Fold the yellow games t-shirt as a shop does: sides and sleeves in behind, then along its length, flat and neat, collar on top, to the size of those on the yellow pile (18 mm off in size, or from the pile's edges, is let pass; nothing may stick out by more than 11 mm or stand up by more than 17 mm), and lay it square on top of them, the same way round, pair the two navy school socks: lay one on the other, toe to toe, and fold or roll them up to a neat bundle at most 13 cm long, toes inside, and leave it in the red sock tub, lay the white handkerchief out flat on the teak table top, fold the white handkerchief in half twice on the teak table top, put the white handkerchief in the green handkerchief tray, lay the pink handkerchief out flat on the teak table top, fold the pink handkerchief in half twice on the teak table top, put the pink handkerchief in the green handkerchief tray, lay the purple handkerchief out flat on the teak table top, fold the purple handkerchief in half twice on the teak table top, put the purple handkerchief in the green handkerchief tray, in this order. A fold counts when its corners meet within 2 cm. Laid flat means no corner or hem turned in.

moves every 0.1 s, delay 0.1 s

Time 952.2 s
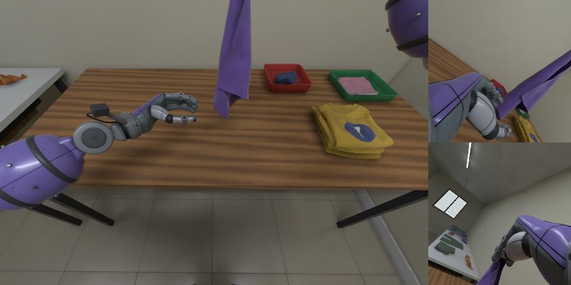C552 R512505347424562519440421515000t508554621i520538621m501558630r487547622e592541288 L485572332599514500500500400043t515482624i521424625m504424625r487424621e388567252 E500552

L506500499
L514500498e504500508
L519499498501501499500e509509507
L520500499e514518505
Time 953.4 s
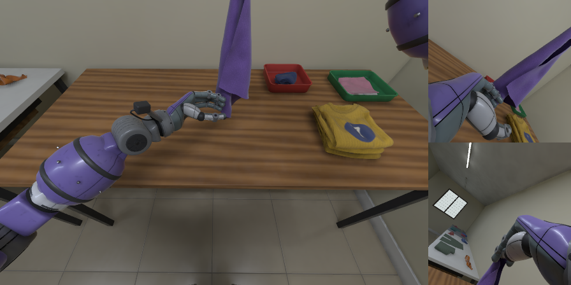C552 R512505347424562519440421515000t508554621i520538621m501558630r487547622e592541288 L504571334599514499499500400043t515482624i521424625m504424625r487424621e405581259 E500552

L505497512
L502497512
L500496511
L499496511
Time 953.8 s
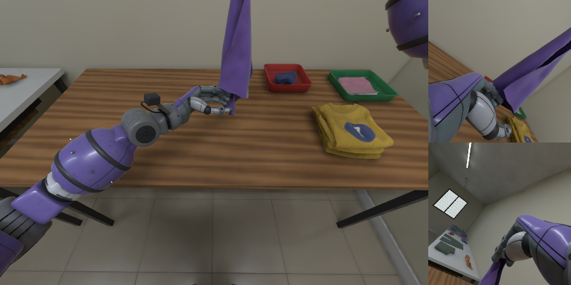C552 R512505347424562519440421515000t508554621i520538621m501558630r487547622e592541288 L507570339599514499499500400043t515482624i521424625m504424625r487424621e408581263 E500552

L498497510
L498497508
L498498505
hold
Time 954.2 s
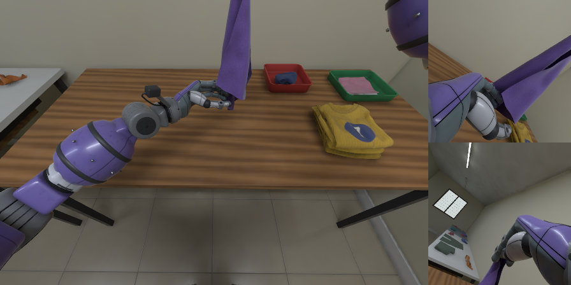C552 R512505347424562519440421515000t508554621i520538621m501558630r487547622e592541288 L507569343599514499499500400043t515482624i521424625m504424625r487424621e408579267 E500552

hold
hold
hold
hold
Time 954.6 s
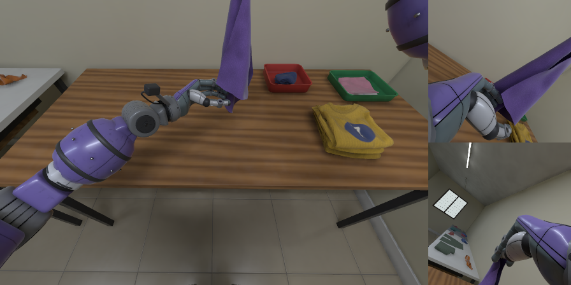C552 R512505347424562519440421515000t508554621i520538621m501558630r487547622e592541288 L506569344599514499499500400043t515482624i521424625m504424625r487424621e408578267 E500552

hold
hold
hold
hold
